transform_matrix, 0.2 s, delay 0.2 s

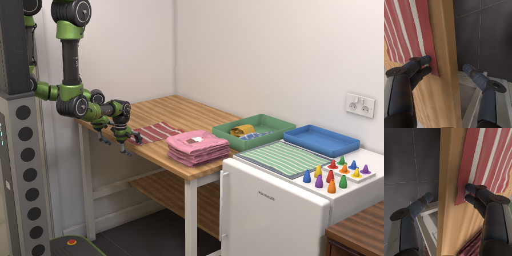R 421 -80 -9, 58 14 -80, 78 19 60, 61, tips 0 -38 146, 12 40 147, -12 41 147. L 417 103 -9, 58 -15 -80, -78 19 -60, 60, tips 0 38 146, 12 -40 147, -12 -40 147. Base. Camera -856 -2229 956, 57 75 -33, 80 -61 0
right matrix: -0.241 0.777 0.581 0.421 0.970 0.193 0.144 -0.080 0.000 0.599 -0.801 -0.009; gripper: 0.061; thumb: 0.000 -0.038 0.146; index: 0.012 0.040 0.147; middle: -0.012 0.041 0.147
left matrix: -0.239 -0.778 0.580 0.417 -0.971 0.189 -0.147 0.103 0.005 -0.599 -0.801 -0.009; gripper: 0.060; thumb: 0.000 0.038 0.146; index: 0.012 -0.040 0.147; middle: -0.012 -0.040 0.147
base: 0.000 0.000 0.000

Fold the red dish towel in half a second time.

right matrix: -0.246 0.750 0.614 0.417 0.969 0.187 0.161 -0.079 0.006 0.635 -0.773 -0.009; gripper: 0.051; thumb: 0.000 -0.032 0.146; index: 0.012 0.035 0.147; middle: -0.012 0.039 0.147
left matrix: -0.238 -0.756 0.610 0.411 -0.971 0.183 -0.153 0.102 0.004 -0.629 -0.778 -0.009; gripper: 0.050; thumb: 0.000 0.031 0.146; index: 0.012 -0.034 0.147; middle: -0.012 -0.038 0.147
